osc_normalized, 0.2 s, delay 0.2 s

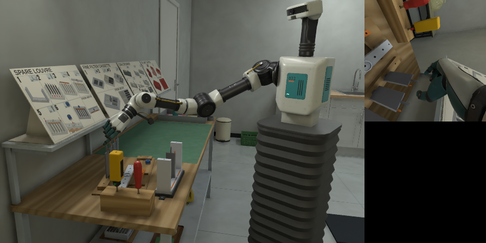R 636 -593 201, 39 -51 -77, 80 60 0, 33, tips 15 13 124, 15 80 126, 7 44 75, -10 40 66, -22 39 59. Base. Camera 1312 431 580, -73 -64 -23, -66 75 2

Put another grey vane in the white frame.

[-0.001, 0.002, 0.000, 0.000, 0.000, 0.000, 0.30, 0.000, 0.000, 0.000, 0.000, 0.000, 0.000, 0.000, 0.000, 0.000, 0.000, 0.000, 0.000, 0.000, 0.000, 0.000, 0.000, 0.000, 0.000]
